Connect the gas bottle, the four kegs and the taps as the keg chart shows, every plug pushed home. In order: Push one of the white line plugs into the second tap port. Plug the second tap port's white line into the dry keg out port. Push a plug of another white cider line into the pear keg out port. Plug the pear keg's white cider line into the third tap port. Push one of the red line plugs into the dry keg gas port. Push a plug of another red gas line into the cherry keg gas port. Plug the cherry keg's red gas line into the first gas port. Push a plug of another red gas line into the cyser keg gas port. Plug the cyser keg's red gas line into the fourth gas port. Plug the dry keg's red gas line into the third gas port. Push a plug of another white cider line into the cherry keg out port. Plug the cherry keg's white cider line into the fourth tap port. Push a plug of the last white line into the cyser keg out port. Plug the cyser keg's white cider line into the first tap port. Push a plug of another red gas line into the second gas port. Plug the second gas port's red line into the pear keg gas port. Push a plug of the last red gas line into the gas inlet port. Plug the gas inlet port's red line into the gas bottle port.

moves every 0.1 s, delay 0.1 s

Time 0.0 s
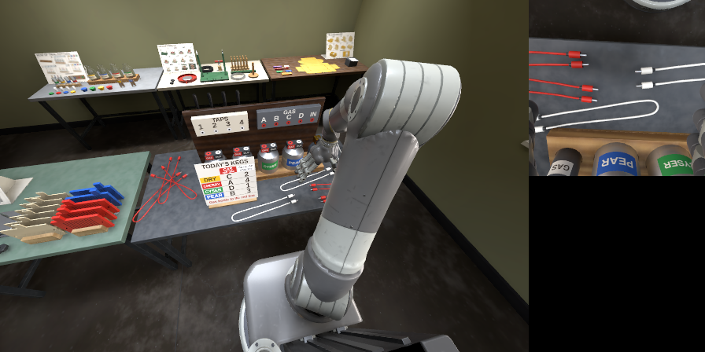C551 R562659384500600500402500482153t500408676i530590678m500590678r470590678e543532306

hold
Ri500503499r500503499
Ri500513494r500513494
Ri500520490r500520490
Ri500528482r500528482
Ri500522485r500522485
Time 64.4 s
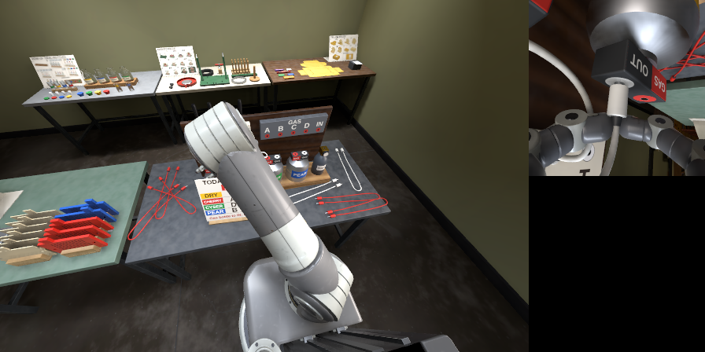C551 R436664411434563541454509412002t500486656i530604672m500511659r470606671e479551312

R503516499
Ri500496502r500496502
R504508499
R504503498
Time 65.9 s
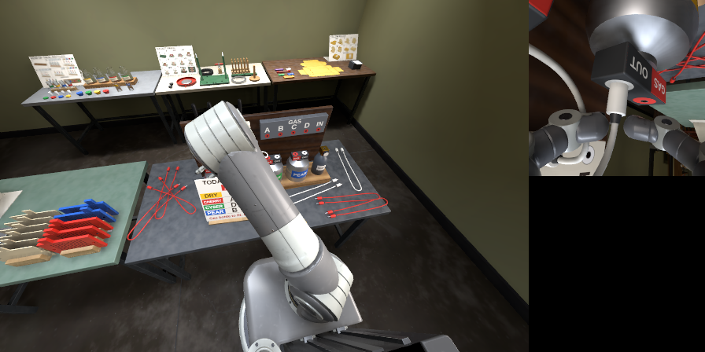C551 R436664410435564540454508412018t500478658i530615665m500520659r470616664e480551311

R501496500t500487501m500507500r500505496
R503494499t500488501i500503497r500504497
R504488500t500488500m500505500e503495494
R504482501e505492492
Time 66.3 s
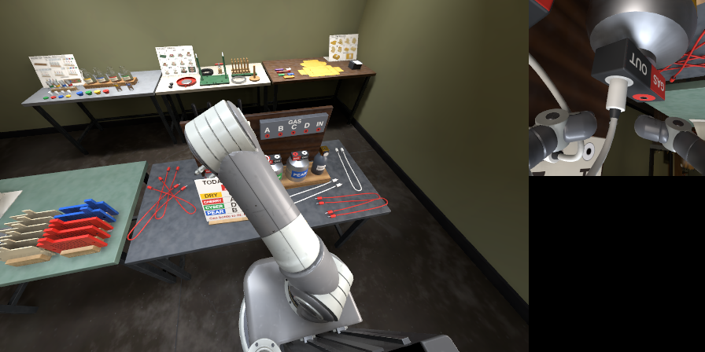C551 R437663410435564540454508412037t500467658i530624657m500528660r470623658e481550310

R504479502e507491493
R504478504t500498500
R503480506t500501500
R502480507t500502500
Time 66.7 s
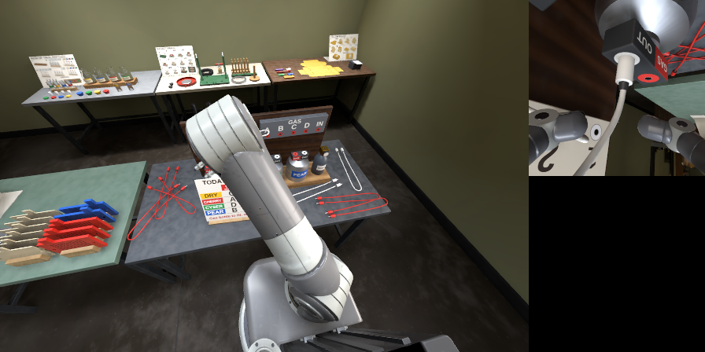C551 R439654411435564541453508412046t500461657i530624657m500530660r470625657e484545307

R503480508t500504501
R504478508t500504501
R505474510t500504501
R505470511
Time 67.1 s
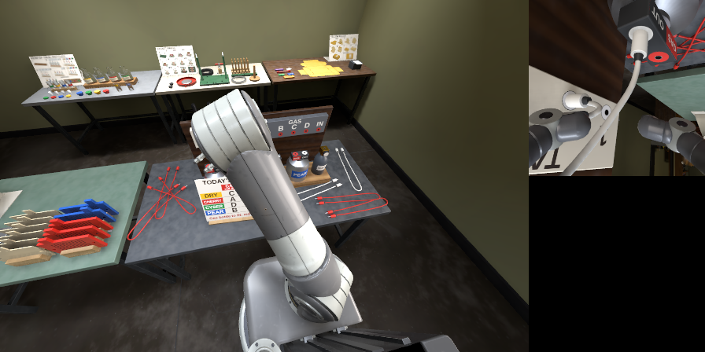C551 R440646414435564540454508412042t500465658i530624657m500530660r470625657e487543306

R505468512500500501500t500503500
R504465513
R502462514e505496497
R499459513500499501500e504496497
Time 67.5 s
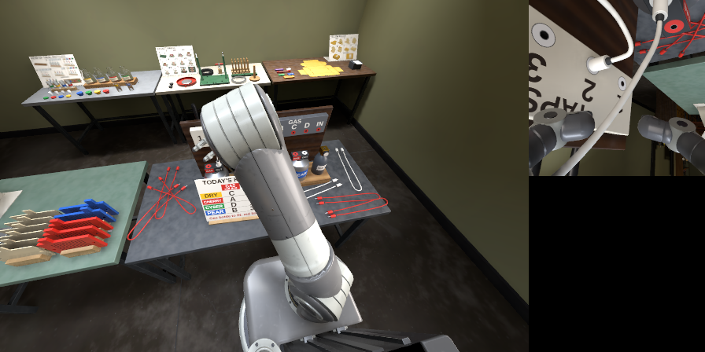C551 R442632419434563540453508412039t500468658i530624657m500530660r470625657e491540304

R489457505500499502500e505494493
R479460496500500503500
R468480480
R463503467500500501500
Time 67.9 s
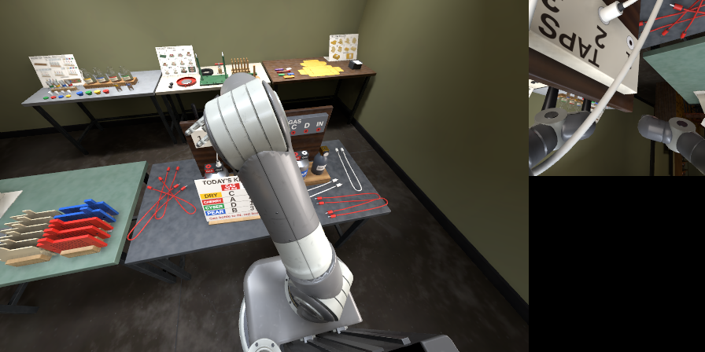C551 R438614421432562540454506411038t500468658i530624657m500530660r470625657e493538301

R469523461500500500500
R482534461500500499500t500499500
R503539467500500498500
R521540474500500497500e503497494
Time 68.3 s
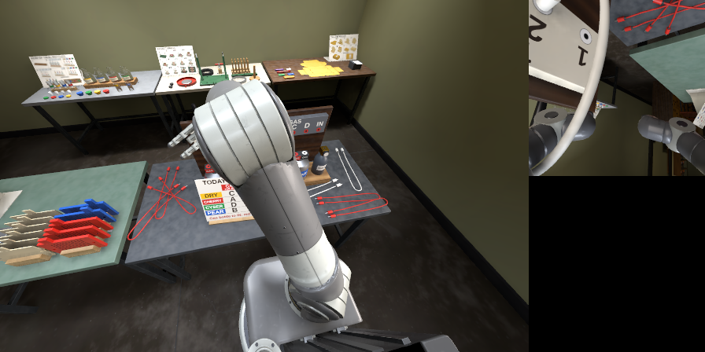C551 R425621406432562540454506412038t500468658i530624657m500530660r470625657e493535292

R538531481e509496496
R548519485500500498500e518492496
R547500485e528487491
R539484484e535484484
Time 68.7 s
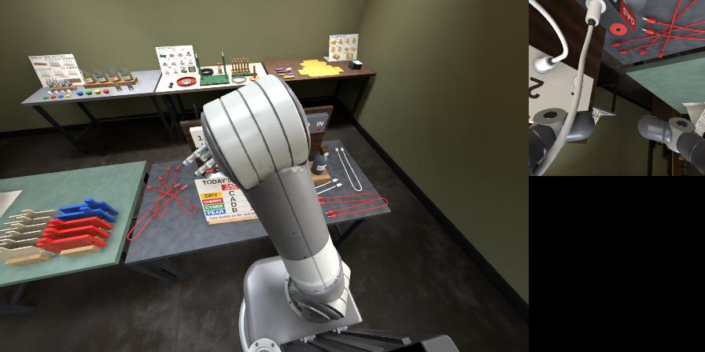C551 R440634396434563541453508412039t500468658i530624657m500530660r470625657e498532289

R526479486
R515482489t500501499
R506490495500500499500
hold
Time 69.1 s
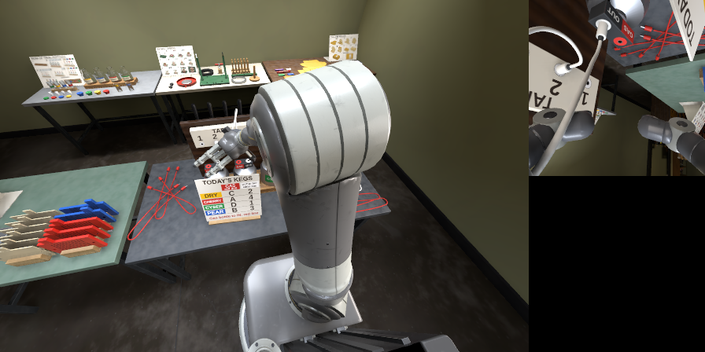C551 R451628390434563540454508412039t500467659i530624657m500530660r470625657e511527283

Rt500501499
R501499500
hold
hold
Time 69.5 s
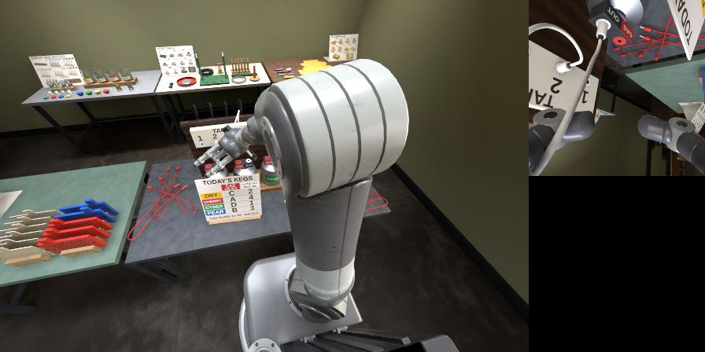C551 R452627390434564540454508412039t500468658i530624657m500530660r470625657e512526282

hold
B501500493
B503500481
B506500466
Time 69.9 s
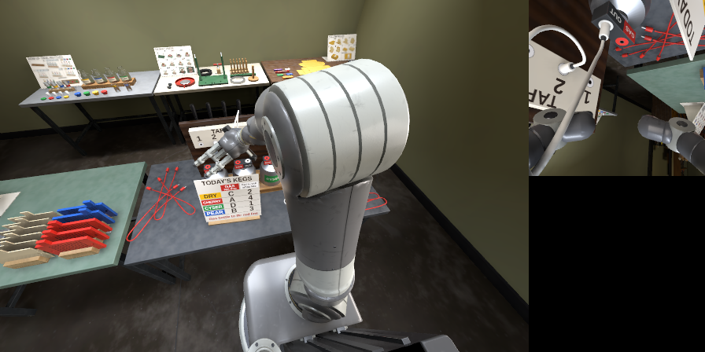C551 R452627390434564540454509412039t500468658i530624657m500530660r470625657e512526282

R502500501 B508500453
B510499442
B511499434
R502499501 B512499430
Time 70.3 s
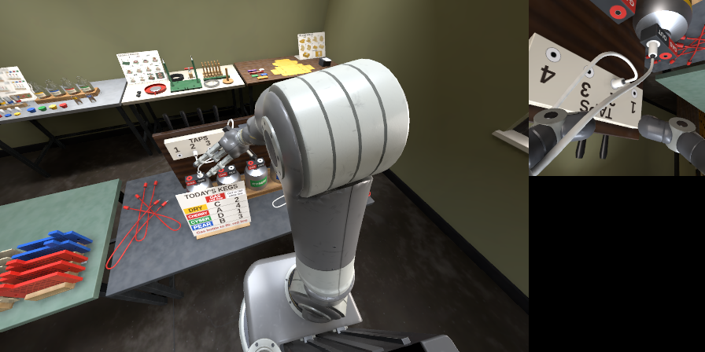C551 R452627390435564541454509412038t500468658i530624657m500530660r470625657e511526281

Rt500499500 B512499429
B512499431
B511499435
B510499443
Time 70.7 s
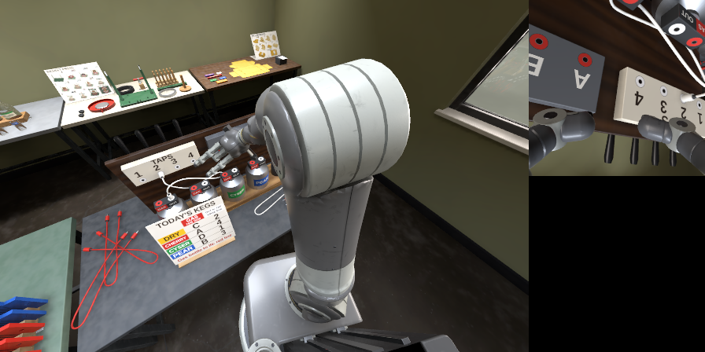C551 R452627390435564540454509412039t500468658i530624657m500530660r470625657e511526281

R500500499 B508500453
B506500466
R499500499 B503500480
R499500499
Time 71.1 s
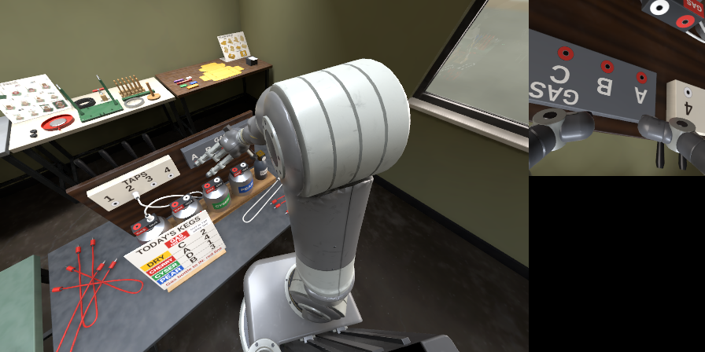C551 R452627390434564540454508412039t500468658i530624657m500530660r470625657e512526282

R498500498
hold
hold
hold
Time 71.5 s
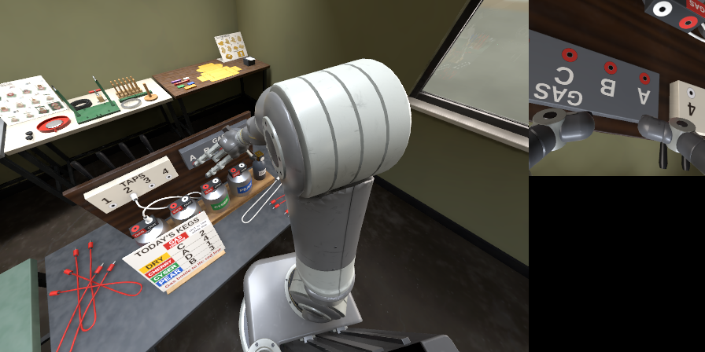C551 R452627390435564540454509412039t500468658i530624657m500530660r470625657e512526282

R510504504
R522508510500499498500
R535511516499498494500
R543514520497496489500
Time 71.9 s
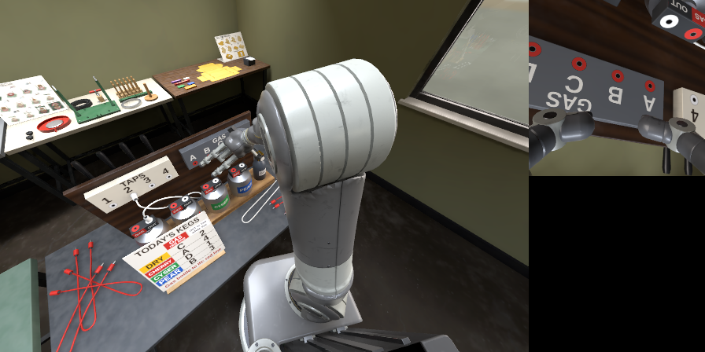C551 R458629393436566540455510411039t500468658i530624657m500530660r470625657e511527284

R546516521495492482500
R546518521492489476500e468518529
R544522522491489476500e465524536
R542527523492489478500
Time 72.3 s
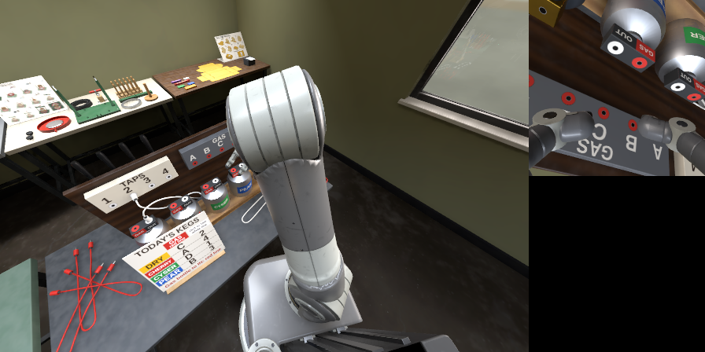C551 R479637401453584525470512405039t500468658i530625657m500530660r470625657e502532294

R542530524493489480500
R540531525494490482500
R538531525496490484500
R537532525497489485500
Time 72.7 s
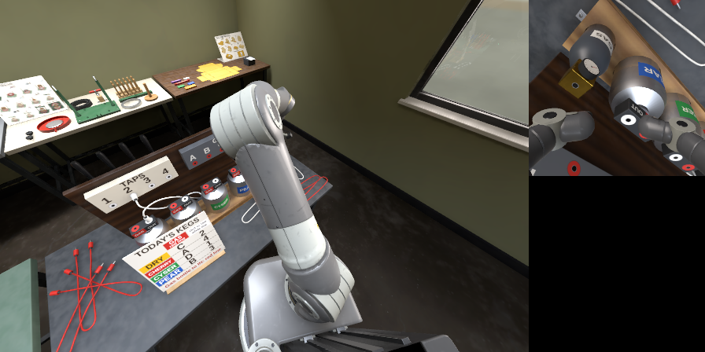C551 R500652412479597508492507401039t500468658i530624657m500530660r470625657e490549318

R536533526496488484500
R533534528495487483500
R524541525495487485500
R516548519496489487500
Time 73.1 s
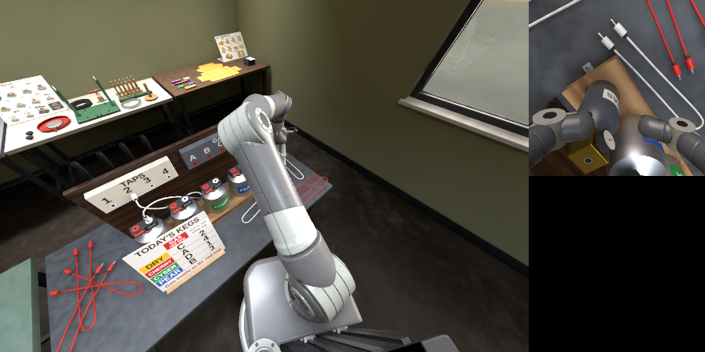C551 R514665422499600499510499401039t500468658i530624657m500530660r470625657e489562331

R509551512497492492500
R505551507499495496500
R504546504501497498500
R503540502501498500500
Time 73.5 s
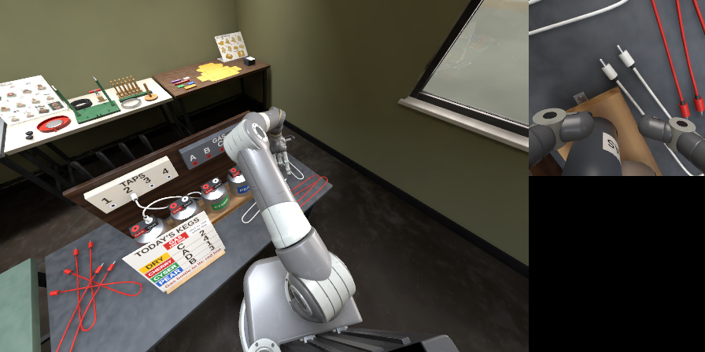C551 R519690427510599494521492403039t500468658i530624657m500530660r470625657e486583344

R502535502
R502533502501499500500
R502531501
R502528500
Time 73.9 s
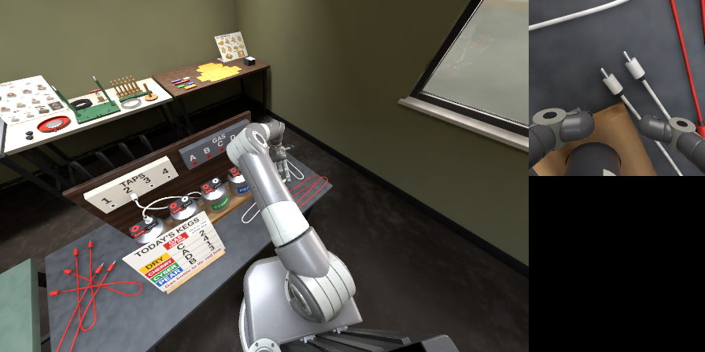C551 R520704428510599494523492403039t500468658i530624657m500530660r470625657e487590347

R502523501
R502518501
R501510500
hold
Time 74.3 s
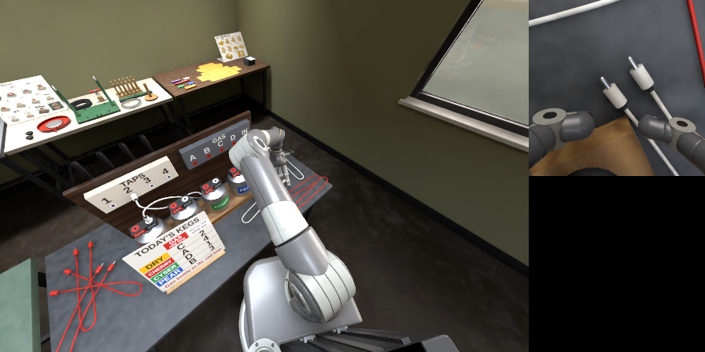C551 R521713428510599495523492403039t500468658i530624657m500530660r470625657e487596349

hold
hold
hold
R501505500498499502500
R502511500497499503500
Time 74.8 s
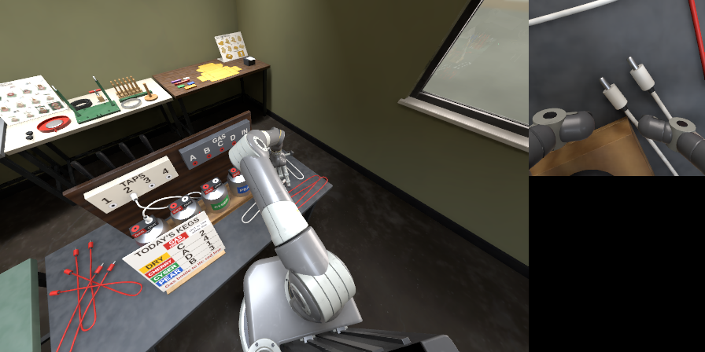C551 R521713428509599495523493403039t500468658i530624657m500530660r470625657e487597349

R503514500496499504500
R503514499496499504500
R503514499497499503500
R503514500
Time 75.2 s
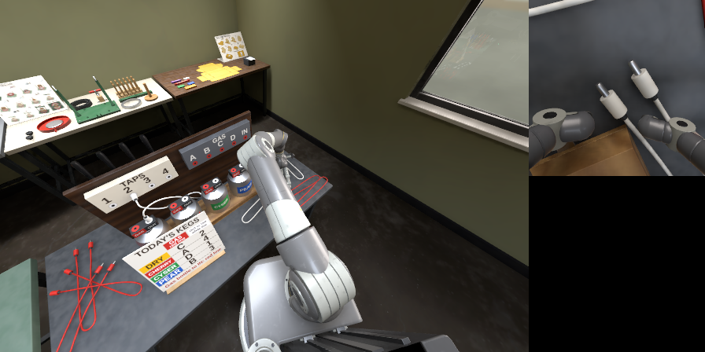C551 R522719428504599489525488404039t500468658i530624657m500530660r470625657e492601353

R503512500
R502510500
R502508500
R501506500
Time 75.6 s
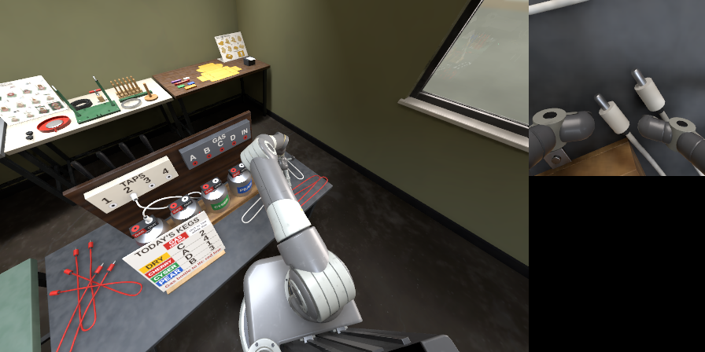C551 R523725428503599488526488404039t500468658i530624657m500530660r470625657e495605355

R500503501
hold
hold
Rt500505500m500496500
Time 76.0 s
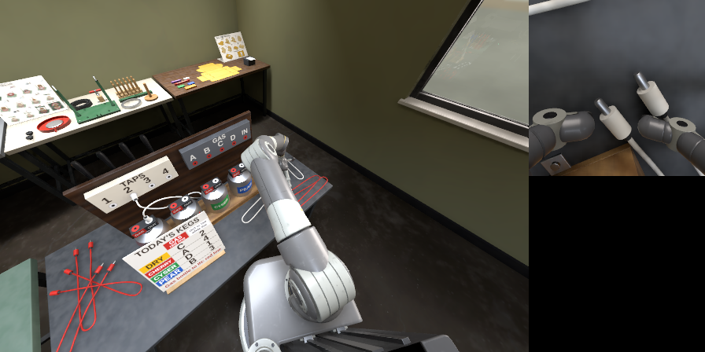C551 R523726428503599488526488404039t500468657i530624657m500530660r470625657e495606355

Rm500495500
Rt500505500m500495500
Rt500504500m500495500
Rm500495500
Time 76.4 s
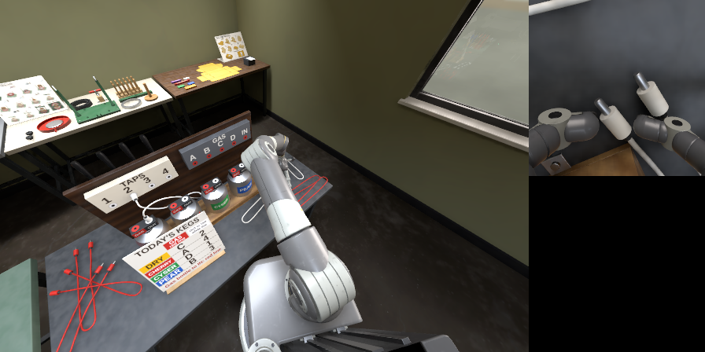C551 R523726428503599489526488404030t500472657i530624657m500525660r470625657e495606355

Rt500503500m500495500
Rt500503500m500495500
Rt500503500m500495500
Rt500504500m500498500
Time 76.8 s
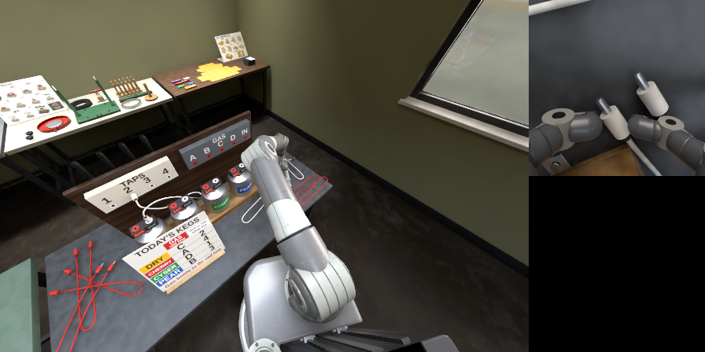C551 R523726428503599489526488404022t500475658i530624657m500520660r470625657e495606355

Rt500502499i500499501m500496498r500499501
Rt500507496i500494505m500487493r500494505
Rt500511493i500493506m500479487r500493506
Rt500512493i500492506m500478486r500493506
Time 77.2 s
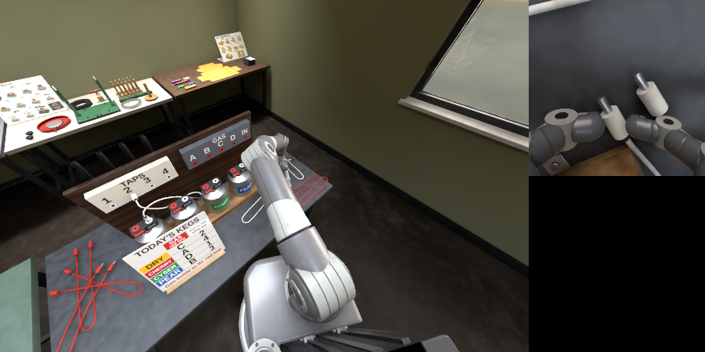C551 R523726428503599488526488404017t500478657i530622659m500517660r470622659e495606355

Rt500513494i500492506m500477487r500492506
Ri500492506r500492506
Ri500492505r500492506
Ri500492505r500492505
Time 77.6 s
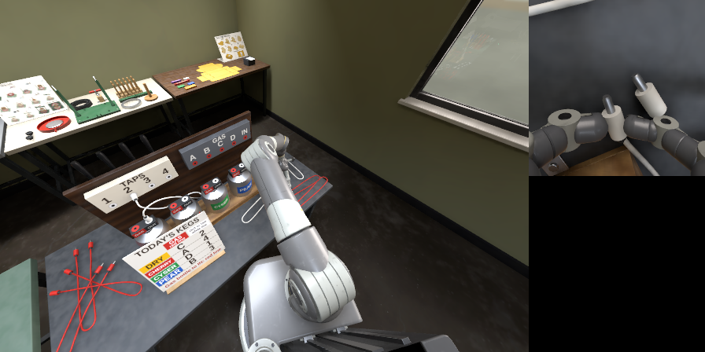C551 R523726428503599488526488404013t500480656i530611667m500516660r470612667e495606355

R499500501i500492505r500492505
Ri500492505m500477486r500494504
Ri500492505r500493504
R498499501i500492504r500495503
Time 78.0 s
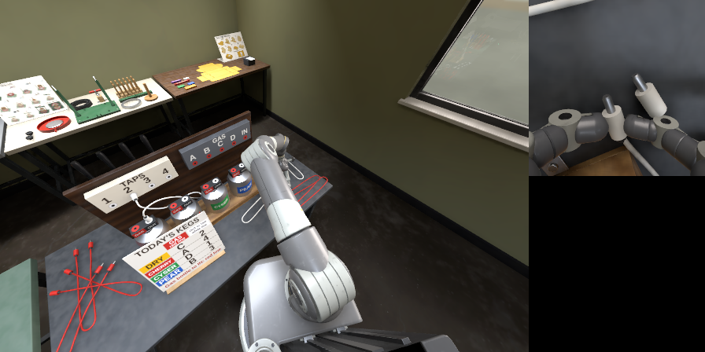C551 R523726428503599488526488404012t500480656i530602673m500516660r470604673e495606355

R498497501r500498501
R499494501r500498501
R499489501i500497501m500477485
R498483501
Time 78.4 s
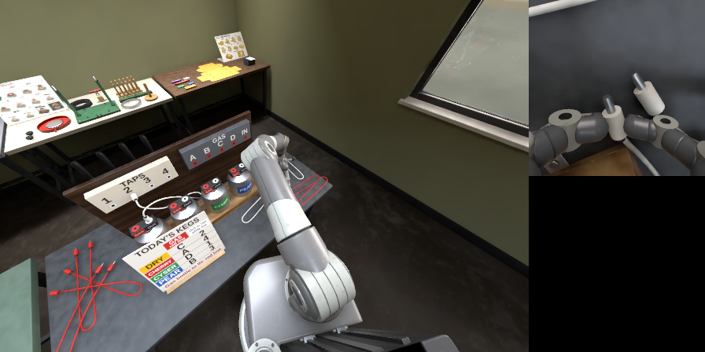C551 R523724427503599488526488404012t500480656i530596676m500516660r470600674e495605355

R498477501
R498474501
R499476501
R499481501
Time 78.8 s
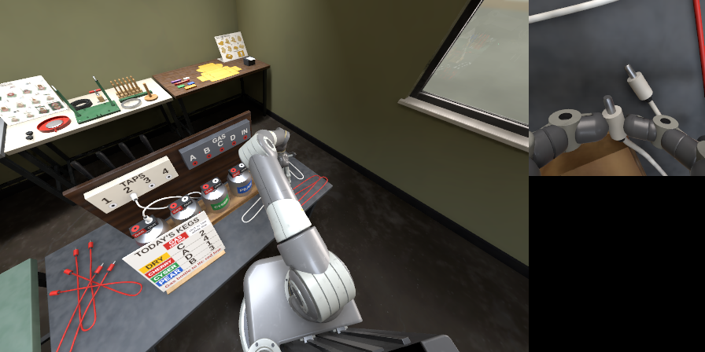C551 R523715427504599489526488404012t500481656i530594676m500516660r470600675e494600353

R499489502
hold
Rt500509496m500480486r500499500
Rt500505498i500498501m500485490r500497501
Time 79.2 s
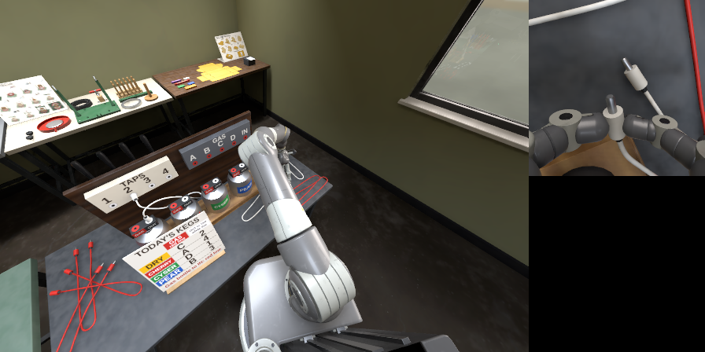C551 R523712428503599489526488404011t500481656i530594676m500515660r470600675e494597352

R500499499t500502500i500497501m500489493r500497501
Ri500499501r500496501
Rm500490494r500497501
Rt500506498i500501500m500489494
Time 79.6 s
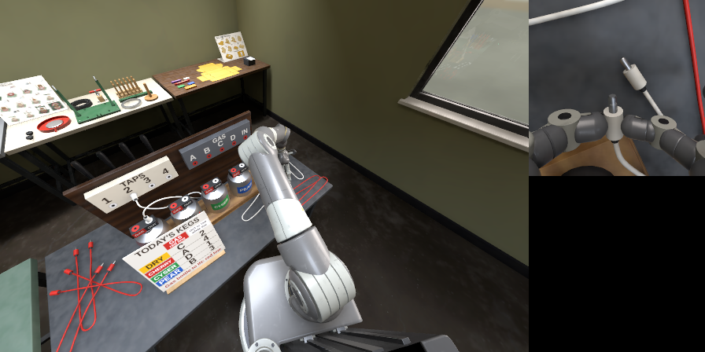C551 R523711428503599489526488404011t500479657i530593677m500514659r470595676e494596353

hold
hold
hold
hold
Ri500501499m500489495
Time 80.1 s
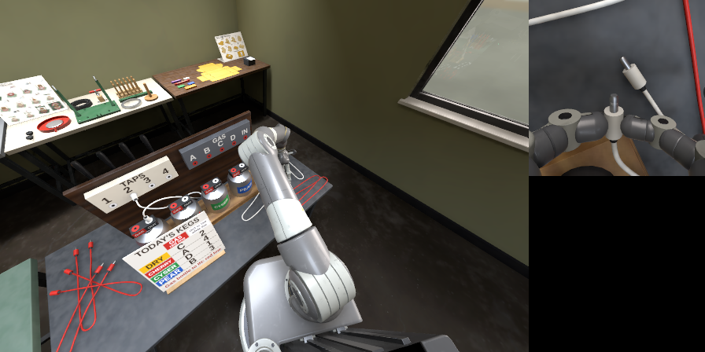C551 R523711428503599489526488404011t500480658i530593677m500513659r470594676e494596352

hold
hold
hold
hold
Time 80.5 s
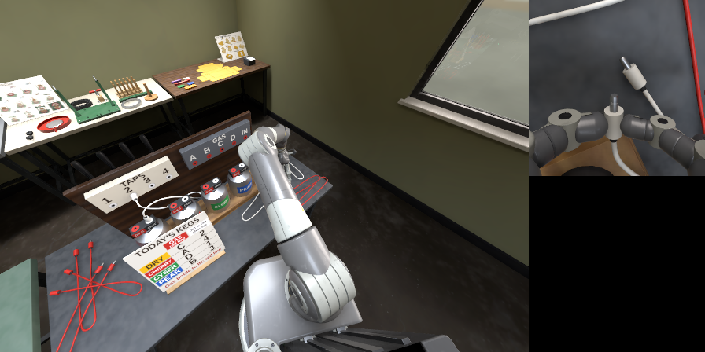C551 R523711428503599489526488404010t500480658i530594676m500513660r470594676e494596352

hold
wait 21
R500492500500501501500
R499482499499502503500
R499469496497505507500
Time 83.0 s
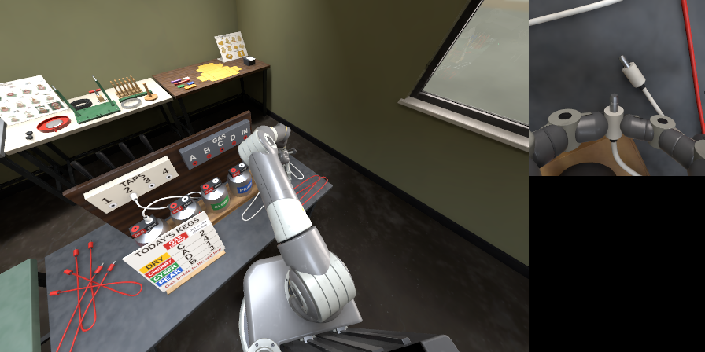C551 R523709428502599488525488404010t500480658i530594676m500513660r470594676e494595352

R499461492495509512500
R498456487494512517500t500508496m500487492
R496455483493514520500t500509496m500485491
R495458481493515522500t500511495m500483489
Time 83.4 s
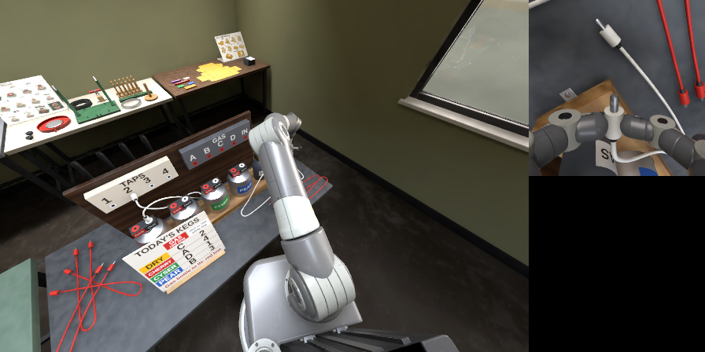C551 R521689422477596483511485402010t500480658i530594676m500513660r470594676e506580351

R493462481493515523500t500512494m500481488
R491465481493514523500t500513493m500479486
R490466481494513524500t500514492m500478485
R488468483496513525500t500515492m500476484
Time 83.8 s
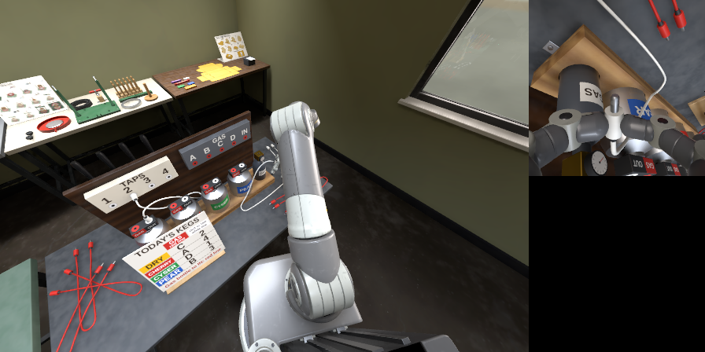C551 R517675415447583484497479402010t500480658i530594676m500513660r470594676e517570348

R487469484497512525500
R485471486498512524500
R483472488500513524500
R482473489501514524500
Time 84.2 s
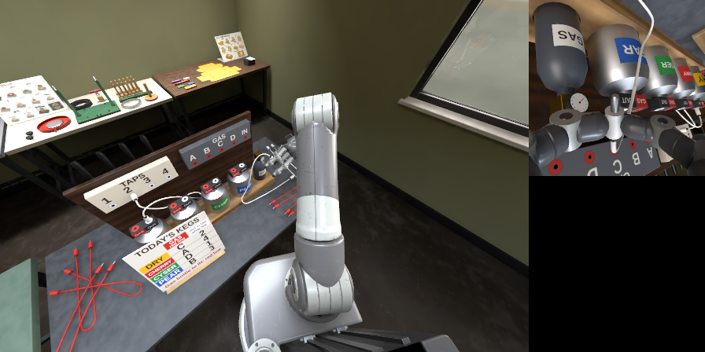C551 R509660408417556497485474405010t500481658i530594676m500513660r470594676e532559341

R481474491502514524500
R478476492503514524500
R476477493503515523500
R475478494504516522500
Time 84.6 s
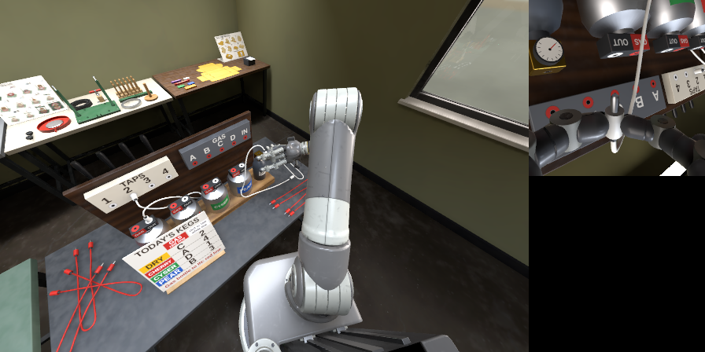C551 R500650405406529516476471407010t500481658i530594676m500513660r470594676e537555337

R473480495506517521500e505496496
R470486496507518519500
R467492497507519517500
R464506500508517512500
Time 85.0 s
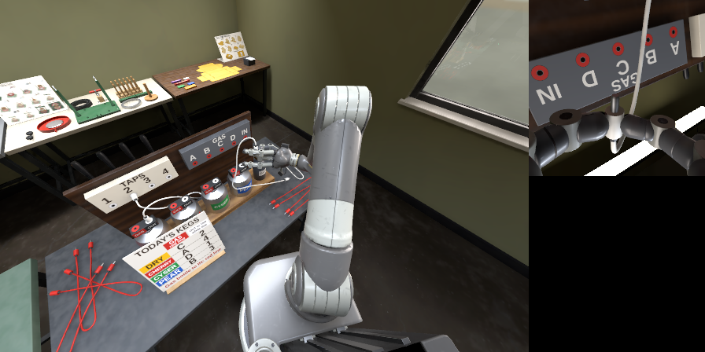C551 R488641404409499542460471413010t500481658i530594676m500513660r470594676e540552335

R462520503509513506500
R466529507507508502500
R474532509504503500500
R483526508502501499500
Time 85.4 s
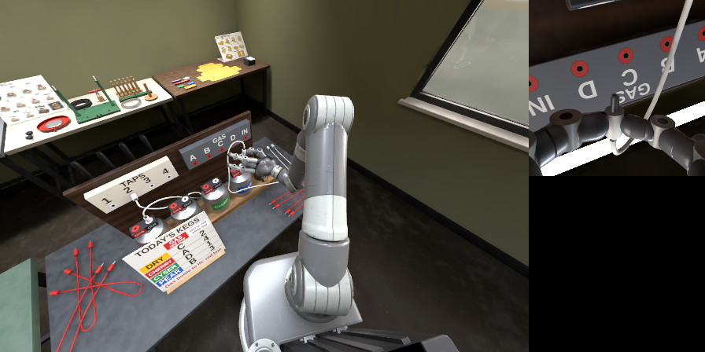C551 R473650407418487555449477417010t500481658i530594676m500513660r470594676e537562343

R490518506
R495508502
R499502500500500500500t500514493m500478486
Rt500510495i500498501m500483490r500498501
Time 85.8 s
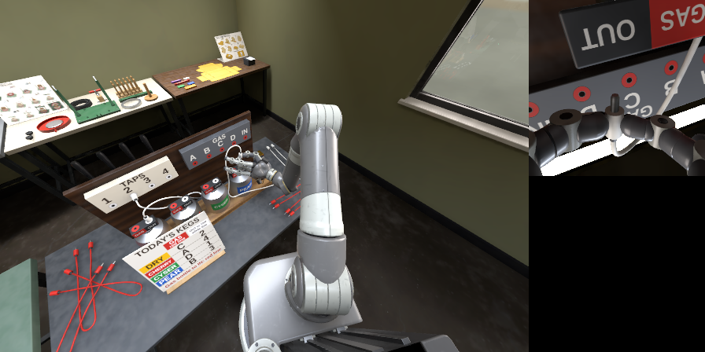C551 R469656409418486555448478417010t500480658i530594676m500513660r470594676e534570349

Rt500507496i500497501m500488493r500497501
Ri500499501r500499500
hold
R500501499500500499500i500501500r500502499
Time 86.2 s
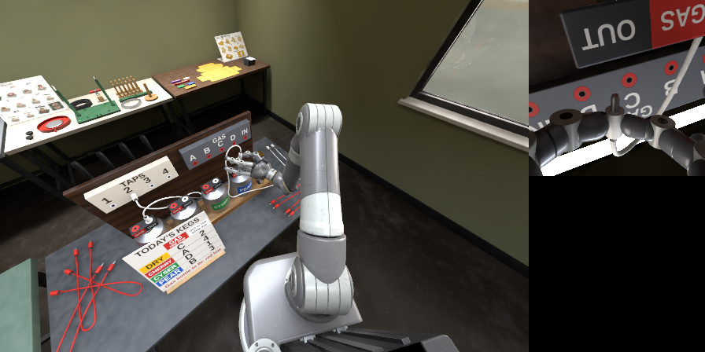C551 R469656409418486555448478417010t500481658i530593677m500513660r470592677e534570349

R500505499503500496500
R500509498506501492500
R500511498507501491500t500508496i500501499m500487492r500501500
R500511498507501491500t500509495m500484491
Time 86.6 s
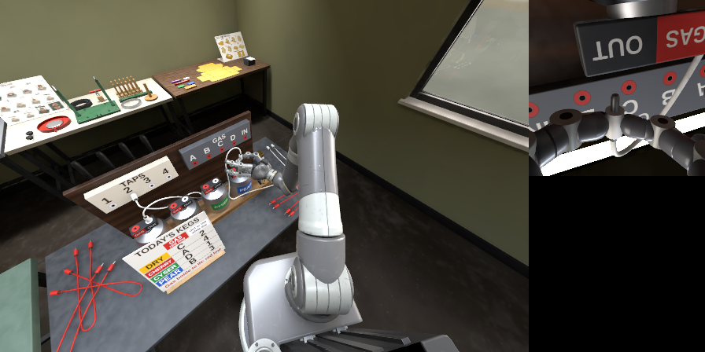C551 R469659408417490555446488417010t500480658i530593677m500513660r470593676e532570349

R501511499504501493500t500511494m500482489r500501500
R500511499502500497500t500512493m500480487
R500509500501500499500t500514492m500478486
R501507500t500513493m500479487r500499500e496505503
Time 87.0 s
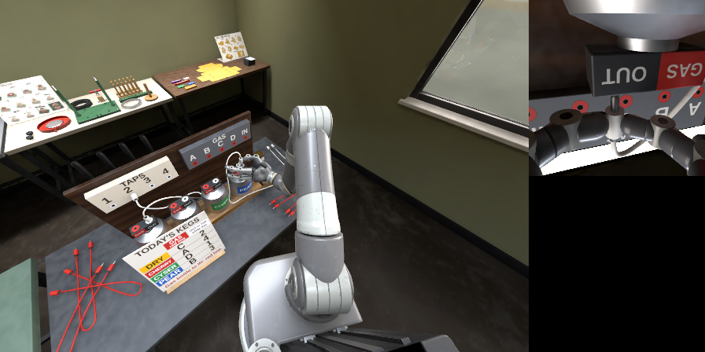C551 R469664408417493555445497416010t500481658i530594676m500513660r470595676e529571350

R500505500t500512494i500499501m500481489
R499505500t500508496i500498501m500486492r500497501
R500505500t500507496i500499501m500488493r500499501
R500505499
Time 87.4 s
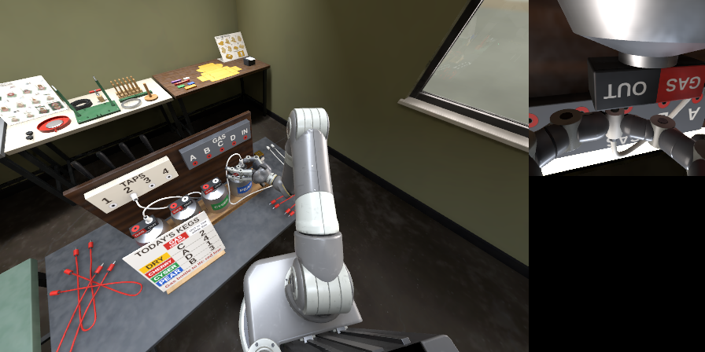C551 R469667408417493555445497417010t500481658i530593677m500513661r470593677e528574351

R500506499i500501500r500501500
R500506500t500509495i500501499m500486491r500501499
Rt500510495m500483490
R500502500t500512493m500481488r500501499
